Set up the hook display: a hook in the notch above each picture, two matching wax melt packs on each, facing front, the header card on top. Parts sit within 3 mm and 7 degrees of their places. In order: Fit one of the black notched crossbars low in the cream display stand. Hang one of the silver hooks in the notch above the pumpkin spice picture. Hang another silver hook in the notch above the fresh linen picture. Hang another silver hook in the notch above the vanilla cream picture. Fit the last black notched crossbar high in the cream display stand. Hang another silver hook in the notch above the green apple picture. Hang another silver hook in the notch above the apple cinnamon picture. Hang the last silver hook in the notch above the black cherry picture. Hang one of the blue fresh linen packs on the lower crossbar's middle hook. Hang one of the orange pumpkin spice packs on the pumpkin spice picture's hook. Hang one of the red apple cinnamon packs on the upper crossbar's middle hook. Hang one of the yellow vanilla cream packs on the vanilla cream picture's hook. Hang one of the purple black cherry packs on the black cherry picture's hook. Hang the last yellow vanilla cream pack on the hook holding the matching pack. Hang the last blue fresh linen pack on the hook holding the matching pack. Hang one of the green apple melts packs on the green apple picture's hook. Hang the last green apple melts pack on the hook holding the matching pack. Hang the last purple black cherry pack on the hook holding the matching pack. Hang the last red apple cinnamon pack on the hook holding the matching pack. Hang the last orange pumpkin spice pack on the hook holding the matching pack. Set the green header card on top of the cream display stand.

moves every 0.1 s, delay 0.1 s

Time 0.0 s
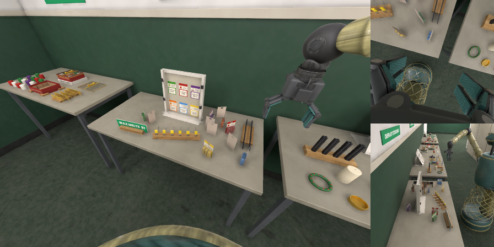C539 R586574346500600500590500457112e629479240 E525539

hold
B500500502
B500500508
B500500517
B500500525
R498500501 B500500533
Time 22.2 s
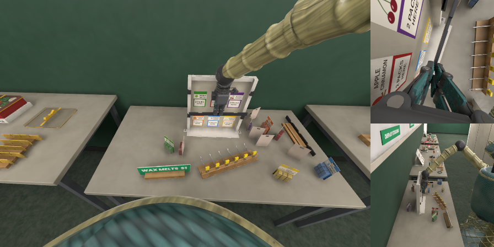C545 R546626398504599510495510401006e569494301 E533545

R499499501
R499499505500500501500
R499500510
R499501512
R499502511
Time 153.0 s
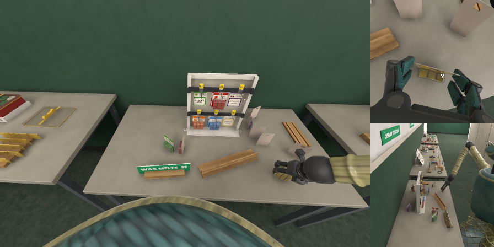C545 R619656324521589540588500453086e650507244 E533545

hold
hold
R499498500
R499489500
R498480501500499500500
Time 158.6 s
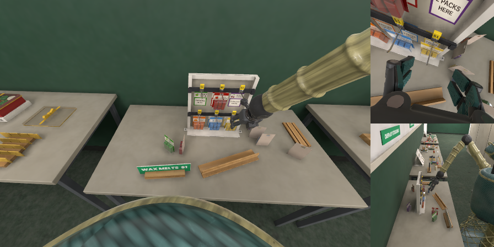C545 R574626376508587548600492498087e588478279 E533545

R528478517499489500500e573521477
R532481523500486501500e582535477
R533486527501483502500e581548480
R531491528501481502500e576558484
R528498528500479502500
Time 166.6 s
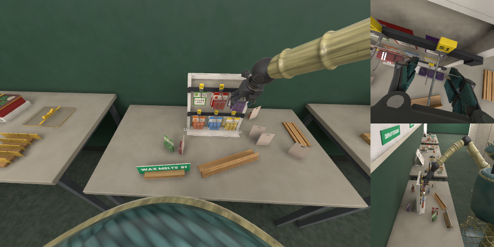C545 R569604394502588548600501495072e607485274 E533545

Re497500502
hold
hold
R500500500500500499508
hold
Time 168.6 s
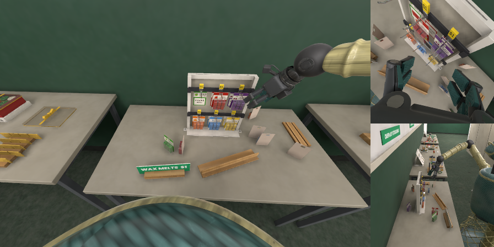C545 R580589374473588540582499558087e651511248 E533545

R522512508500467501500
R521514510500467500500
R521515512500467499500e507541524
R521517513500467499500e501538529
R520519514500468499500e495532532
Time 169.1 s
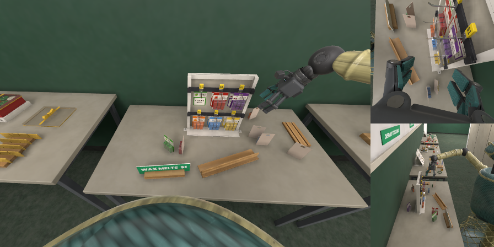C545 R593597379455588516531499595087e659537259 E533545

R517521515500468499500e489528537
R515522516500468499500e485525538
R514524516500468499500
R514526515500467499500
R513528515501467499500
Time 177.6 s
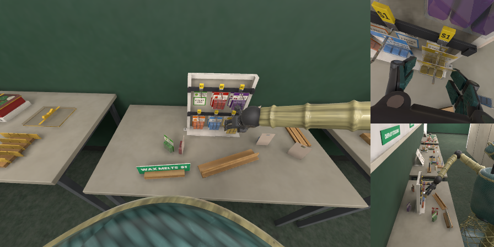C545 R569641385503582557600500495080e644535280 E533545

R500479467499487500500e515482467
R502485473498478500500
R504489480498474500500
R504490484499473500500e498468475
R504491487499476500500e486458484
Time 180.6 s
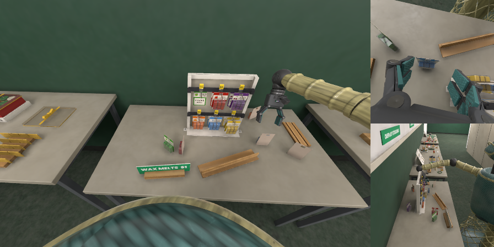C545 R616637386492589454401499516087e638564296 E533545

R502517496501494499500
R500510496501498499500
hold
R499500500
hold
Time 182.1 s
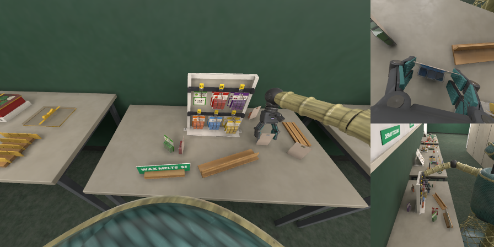C545 R616656378497589455400501507073e643570291 E533545

R501498500
R500489500500501501500
R498478500500503500500
R495472500500510500500
R492471499500518500500e507490491
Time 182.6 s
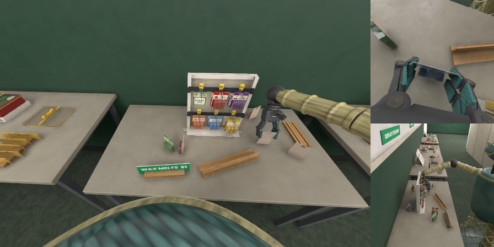C545 R616650378495589455401500511072e644566290 E533545

R489473497499525500500e510492487
R484475495499531501500e513492484
R478477493499534501500e516492479
R475480491499534501500e517490476
R471484489499534501500e518491474
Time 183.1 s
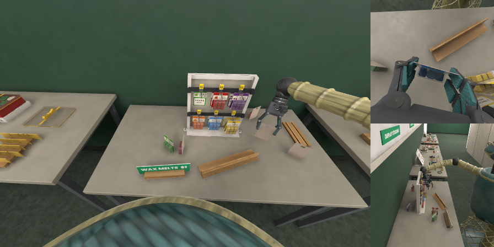C545 R607636375472589463421500561072e651561280 E533545

R467487487500534501500e519491471
R463491485500533501500e518492471
R459494483499534501500e516489471
R455497481499534501500e514486472
R453501479500533501500e511487476
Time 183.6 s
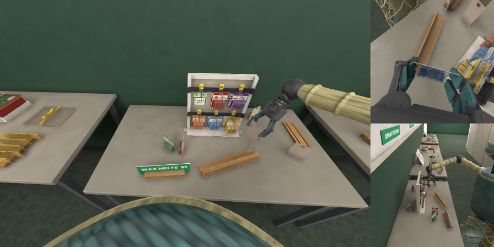C545 R587631367455589487473501596072e660555265 E533545

R453503480501533501500
R455506482500533502500
R459505487500531502500
R465505491500529501500e488466503
R471505495500527500500e483464509
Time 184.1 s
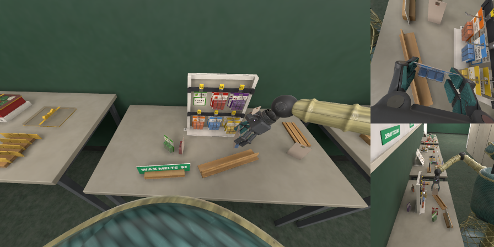C545 R565633359454588513529500596072e660544260 E533545

R478505499501524500500
R481505501501523500500
R484504502500521501500e467457518
R486503503500519501500e467463518
R488504504500519500500e469471518
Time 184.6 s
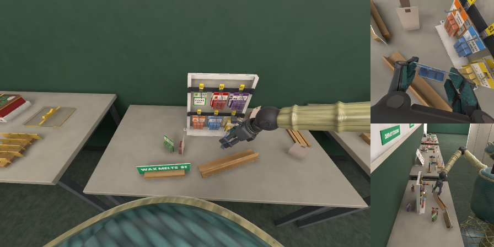C545 R552636359465587535571500570072e643517270 E533545

R489505505500520500500e479488517
R490505507500521500500e489504517
R491505509500523500500e493512518
R491505512500525500500e492516521
R490506515501528500500e488518526
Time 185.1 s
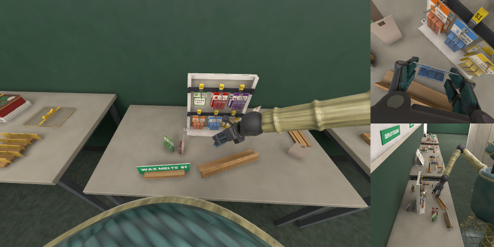C545 R547638362480587545591500541072e636517278 E533545

R492506519501529500500e484517529
R495506522501524500500
R497505522501516500500
R499504519500508500500
R501502514
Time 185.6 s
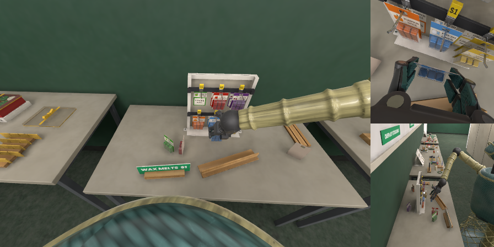C545 R543642374502587550600500496072e627525292 E533545

R500501506
R500500501
hold
hold
R500501506
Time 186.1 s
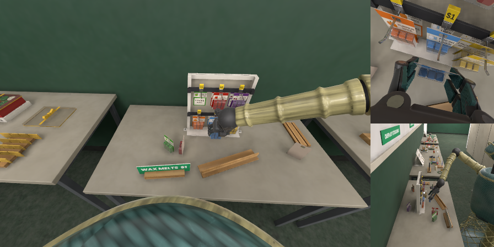C545 R544642377502587550600500495072e626525293 E533545

R500502513501500500500
R500504515
R501505515501500500500
R502503517504500500500
R501502518506500500500
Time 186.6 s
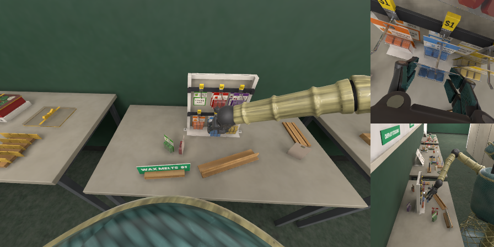C545 R544644385502585552600500495072e624528296 E533545

R500503514505500500500
R499504509503500500500
R499502504
hold
hold
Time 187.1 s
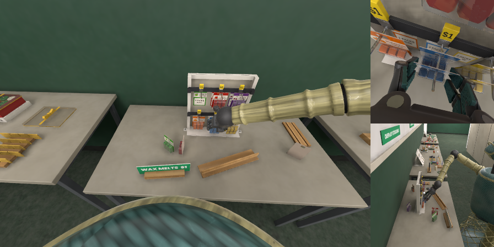C545 R544646389502583556600501495072e624531298 E533545

hold
R500500500500500500508
hold
hold
hold
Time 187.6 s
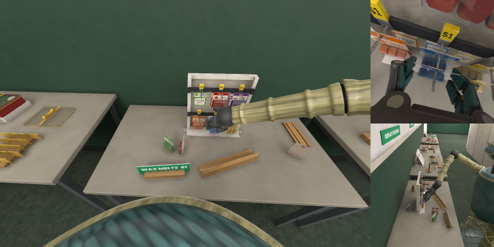C545 R544646389502583556600501495080e624531298 E533545

R500495496e503499497
R500487490e505493492
R499480481
R498476471
R496478468
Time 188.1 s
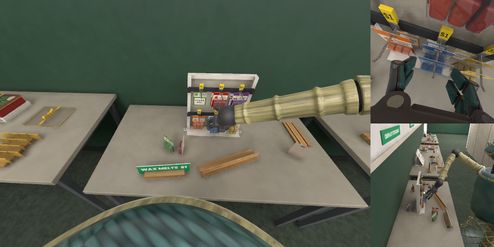C545 R544638381502582557600501495080e627525292 E533545

R492482472
R485483474500501500507
R476481471499502500500e491484497
R469479470498504500500e483482502
R463480472498506500500e474481509
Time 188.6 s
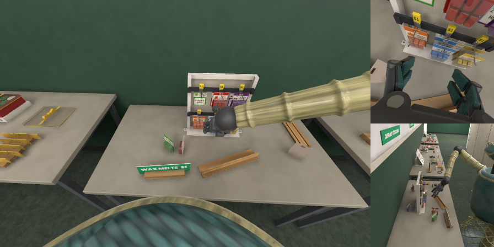C545 R534627365504583556600501492087e624515289 E533545

R457483477497508500500e465482516
R454487481496510500500e457485521
R452493487495513500500e451490526
R450501493495514501500e446498530
R449508499495515502500e446506532
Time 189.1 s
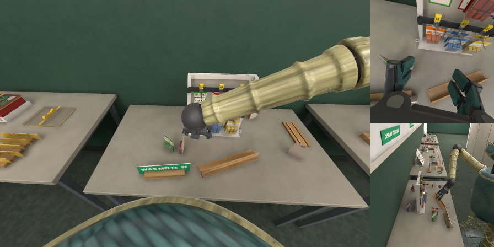C545 R511621356513586549596500473087e605509298 E533545

R450514502495515502500e446513532
R451518504496515502500e447518530
R453520506496514502500e450522527
R455521506496514503500e454524524
R459521507497513503500e459524520
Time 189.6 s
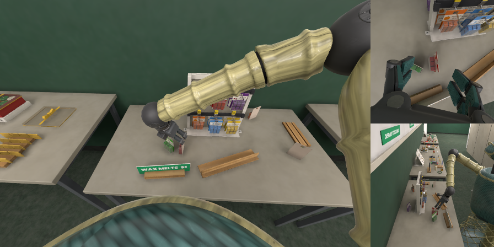C545 R482631358523591534583500444087e571519317 E533545

R467520507498510502500e471528517
R477519507499508502500e486536517
R488518506499505502500e497532513
R497515505e500520507
R501510503
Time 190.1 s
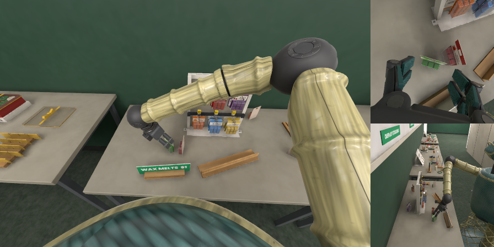C545 R471641362525593528575500434087e562534325 E533545

hold
hold
hold
R502508502500501500500
R504517506
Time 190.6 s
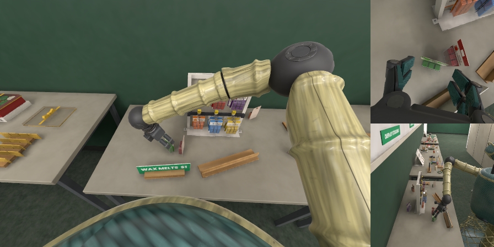C545 R471642362524593528575500434087e562534325 E533545

R506523508500501500500e500515505
R507525508e507526507
R505520506e510529507
R503513504500501500500e508523505
Re504510502
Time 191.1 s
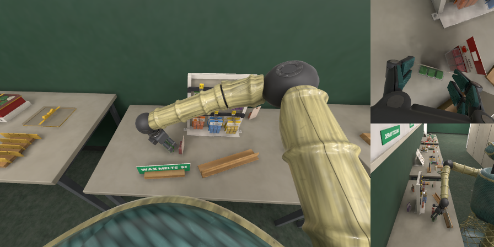C545 R474654366525593527574500433087e564545328 E533545

R500501500
R500500500
R500500500501500500482
hold
hold
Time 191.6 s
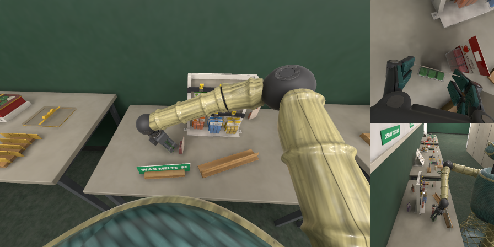C545 R474655366525593528573501432081e565548328 E533545

hold
R500498500
R500490500
R500479500500499500500e506490497
R503466500499498500500e512484494
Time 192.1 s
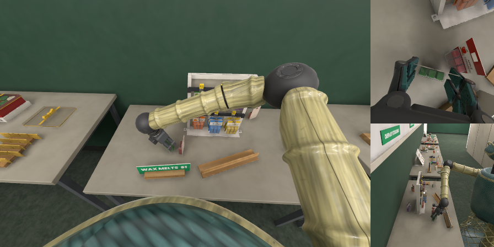C545 R474651366525593528574501433072e566545328 E533545

R506456500499496500500e517477491
R511452499500494500500e522473488
R516453498500494500500e526473486
R522456497500494500500e531475484
R527460495500493500500e534476482
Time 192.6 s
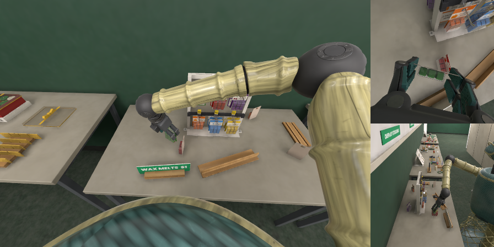C545 R482625366522593530580501441072e579531321 E533545

R532464493500493500500e539478479
R536467492500494499500e540482478
R539471492500493499500e542485476
R540474494501491499500e544486473
R538477500501488499500e543491473
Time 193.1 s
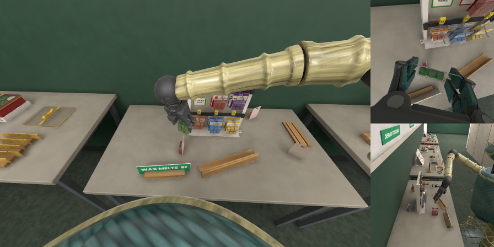C545 R502608362517592535589501454072e602521307 E533545

R534480505501485499500e540497475
R527485510501483499500e534502480
R521490514501483499500e528506485
R516493516501484499500e523508488
R512496517501485500500e518510491
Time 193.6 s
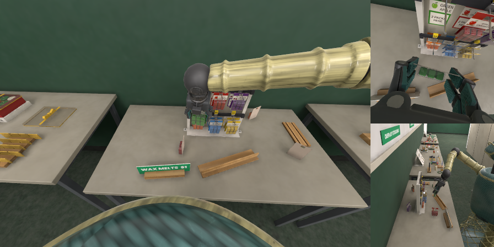C545 R516600367507591541599500483072e620523297 E533545

R507498519501489500500e511510497
R504500520501493500500
R501502518
R500502513
R500500507
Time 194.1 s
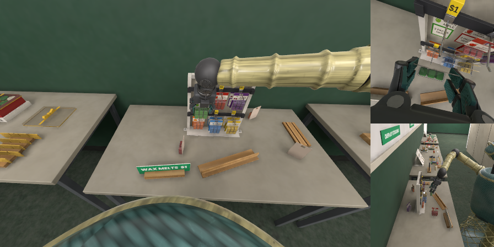C545 R519600376502591542600500495072e623526297 E533545

hold
hold
R500501506
R501502513501500500500e498506505
R501503516
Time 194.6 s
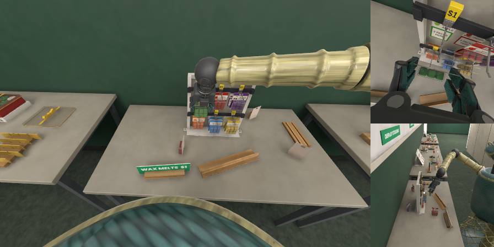C545 R519601380502590543600500495072e622528299 E533545

R501504516501500500500
R500503519502500500500
R500502523504500500500e494506507
R501501526504500500500e495508507
R501501524504500500500e494506507
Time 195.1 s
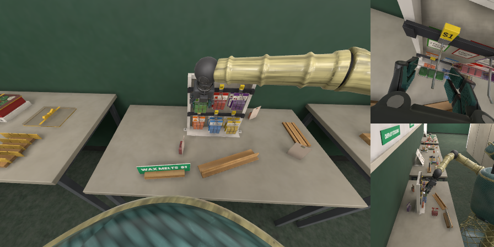C545 R520603392502589546600501495072e619531302 E533545

R501502518504500500500e495504505
R500503510e498504503
R500502504
hold
hold
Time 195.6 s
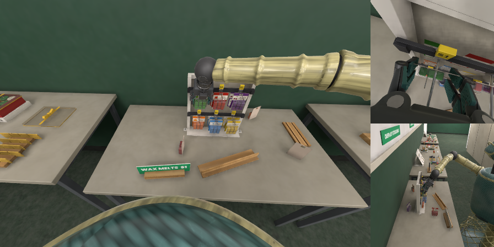C545 R520604398502587549600501495072e617533304 E533545

R500501499501500499508
hold
R500500500500500500500
hold
R500498499
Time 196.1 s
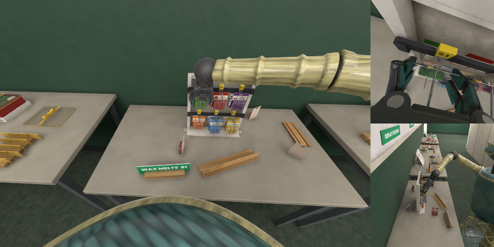C545 R520604398502587550600500495080e617532304 E533545

R499490494
R499481487
R499475474500499500500e509484486
R500473464500498500507e514484481
R507477462500494500500e522488476
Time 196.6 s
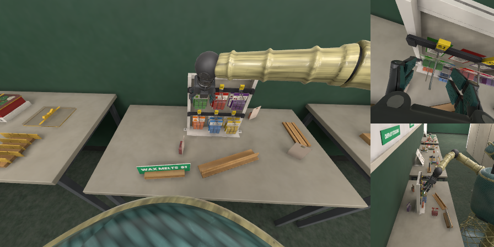C545 R520594387502586550600500496080e621525297 E533545

R515482463500489500500e531495471
R526487465500484500500e543504463
R536491467499480500500e551513456
R544495472499478500500e553523453
R548499478499477500500e550528452
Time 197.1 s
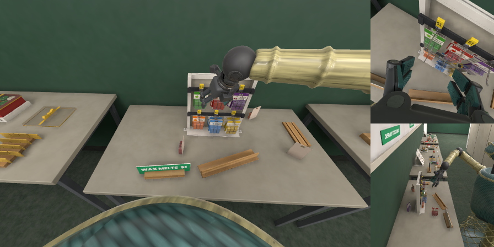C545 R535587368487586549596499528087e644529276 E533545

R550502485498477500500e544530454
R551504489498478500500e537530457
R552506492498479500500e532533461
R552507493498479499500e526532466
R552509496499480499500e520529471
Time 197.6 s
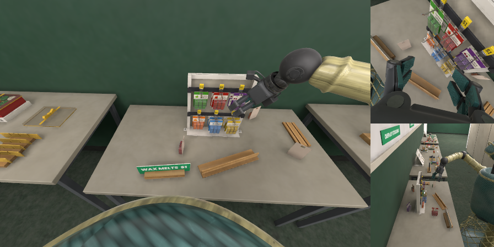C545 R564589362469588537576500565087e664546253 E533545

R551510498499480498500e516524475
R551509500499480498500e511521482
R551510501499481498500e509520485
R551512501499480498500e507520489
R550513501499480498500e504517495
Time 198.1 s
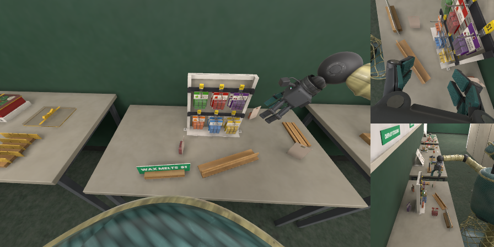C545 R590595361461589523550500586087e670557244 E533545

R550515502499479497500e502513499
R549516502499478497500e501514502
R548517503500478497500
R548520503500477498500
R548522502500476497500e497510511
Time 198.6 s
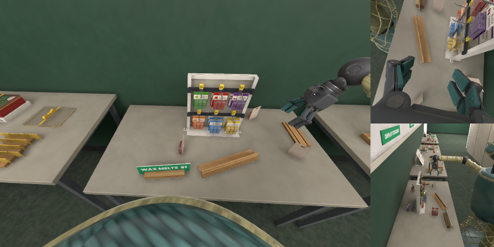C545 R621605362457590503506500600087e671567244 E533545

R547525503500476497500e496513514
R544527503500475497500
R543530503501473497500
R541533504501472497500
R537535505501472497500
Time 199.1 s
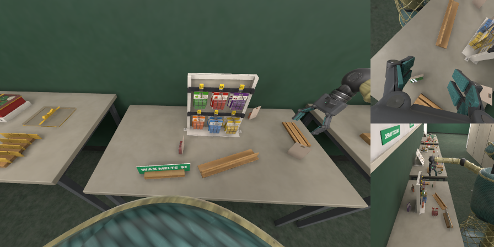C545 R644619362462591486462499592087e669571250 E533545

R532537504501473497500e491500521
R527536504501475497500e492501519
R519531502501480498500e494508513
R511528500501485498500
R504524498500492498500
